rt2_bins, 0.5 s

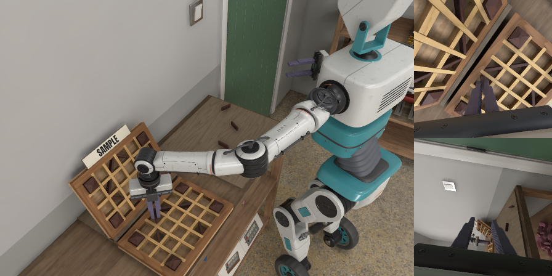R 420 -86 195, 42 91 0, 1 0 -100, 45. L 243 758 55, 0 0 -100, -46 -89 0, 8. Base. Camera -425 1073 1070, 57 -46 -68, -63 -78 0

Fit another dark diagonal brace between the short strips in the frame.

0 128 128 128 128 128 128 166 128 128 120 128 128 128 255 128 128 128
